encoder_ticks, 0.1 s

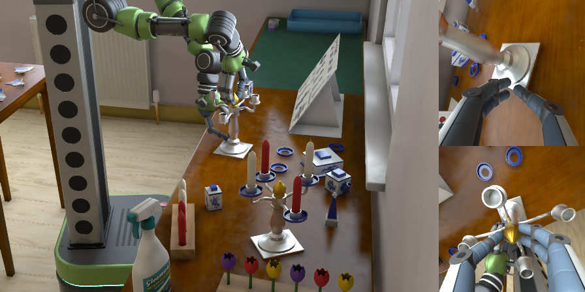R joints 21 -12 105 38 -83 104, 403 -276 903, -1 0 -100, -60 -80 1, 25, tips 0 -22 145, 12 19 146, -12 20 146. L joints -52 19 37 25 -48 10, 389 -222 755, 47 -54 -70, -78 13 -62, 4, tips 0 11 146, 12 -10 146, -12 -10 146. Torso joints 778. Base. Camera 291 -1853 1578, 4 88 -47, 100 -5 0
2291,1911,3245,2484,1106,3234,25,0,-22,145,12,19,146,-12,20,146,1456,2263,2471,2331,1500,2163,4,0,11,146,12,-10,146,-12,-10,146,778,0,0,2048

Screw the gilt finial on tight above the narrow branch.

2291,1982,3179,2492,861,2945,19,0,-18,144,12,16,145,-12,16,145,1457,2270,2448,2334,1508,2158,22,0,28,150,12,-10,147,-12,-10,147,777,0,0,2048
